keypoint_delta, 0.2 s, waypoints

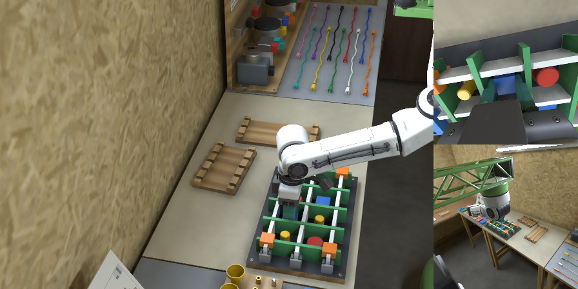R 142 1035 1113, 0 100 0, 26 0 96, 35. Base. Camera 1081, -3 59 81, 100 4 0

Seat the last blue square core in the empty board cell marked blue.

R500500500496501486504501515 B500500500
